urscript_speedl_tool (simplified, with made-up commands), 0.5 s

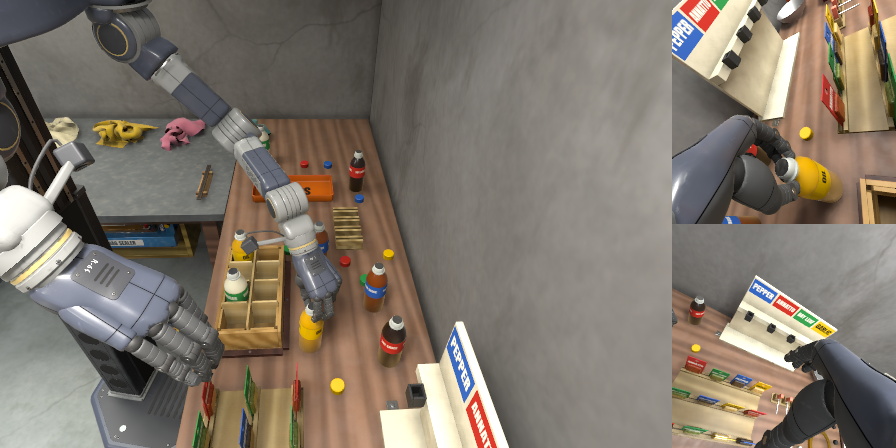R -173 385 239, 0 100 0, 99 0 -14, 96, tips 15 -12 123, 21 106 124, 4 106 125, -13 107 122, -28 104 102. L -21 695 515, 0 100 0, -60 0 80, 22, tips 15 -27 124, 24 -64 126, 6 -64 125, -10 -40 61, -22 -40 55. Base. Camera 834, 2 66 75, 100 -4 0

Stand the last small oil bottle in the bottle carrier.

right: speedl(in_tool([0.000, 0.000, 0.000, 0.00, 0.00, 0.00]), a=5)
right: rq_move(0)
right: set_thumb([0.000, 0.000, 0.000])
right: set_index([0.000, 0.000, 0.000])
right: set_middle([0.000, 0.000, 0.000])
right: set_ring([0.000, 0.000, 0.000])
right: set_little([0.000, 0.000, 0.000])
left: speedl(in_tool([-0.072, 0.138, -0.102, 0.02, -0.03, 0.14]), a=5)
left: rq_move(238)
left: set_thumb([0.002, -0.010, -0.003])
left: set_index([-0.001, 0.006, -0.001])
left: set_middle([0.000, 0.002, -0.002])
left: set_ring([0.000, -0.003, -0.005])
left: set_little([-0.001, -0.002, -0.005])
set_base([0.000, 0.000, 0.000])
